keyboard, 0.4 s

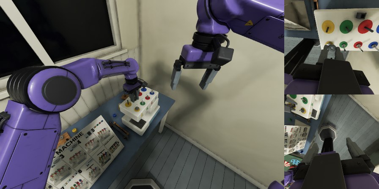R 160 199 261, 0 100 0, 100 0 3, 94. L -47 436 426, 8 99 -10, 72 1 69, 27. Base. Camera 1466, 0 68 73, 100 0 0

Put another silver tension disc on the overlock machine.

L> d34 f7 w15 e2 x27
